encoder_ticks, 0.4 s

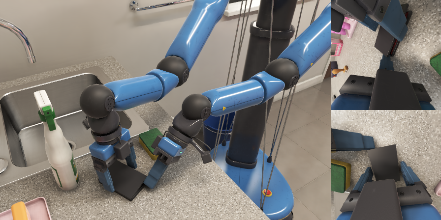R joints 19 50 60 10 -110 -86, 671 -375 31, 5 16 -99, 95 -32 0, 80. L joints -43 50 47 -9 -53 -58, 666 -295 21, 59 -39 -71, -74 8 -67, 0. Torso joints 627. Camera 1111 -141 613, -77 -20 -61, -25 97 0
2261,2616,2734,2167,796,1067,80,1557,2619,2579,1944,1450,1392,0,627

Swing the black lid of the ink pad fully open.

2276,2517,2921,2201,851,1050,80,1557,2623,2564,1944,1455,1392,0,627
